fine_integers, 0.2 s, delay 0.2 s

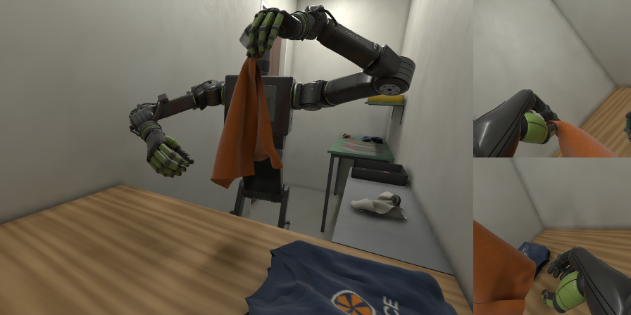R 545 -75 231, -14 84 -53, 99 17 0, 30, tips 15 24 124, 21 69 125, 4 70 125, -13 70 121, -28 72 109. L 532 91 507, 50 -28 -82, -71 41 -57, 0, tips 15 -39 125, 22 -48 125, 8 -48 125, -12 -47 121, -28 -49 110. Base. Camera 1114 243 405, -93 -29 -23, -31 95 4
54523,-7467,23144,-14462,-17135,-8026,3010,1497,2428,12412,2080,6925,12523,419,6951,12514,-1260,6989,12144,-2752,7181,10918,53236,9095,50719,-13665,23728,-7445,0,1494,-3947,12485,2187,-4833,12505,775,-4821,12549,-1204,-4691,12134,-2801,-4918,10958,0,0,0

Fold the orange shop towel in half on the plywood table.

54509,-7489,23141,-14464,-17136,-8026,3055,1493,2439,12412,2133,6994,12516,421,6958,12511,-1290,6937,12122,-2748,7199,10919,53233,9115,50725,-13656,23721,-7452,0,1969,-7655,10518,1838,-2898,11520,465,-3698,11956,-1204,-4693,12135,-2801,-4919,10958,0,0,0
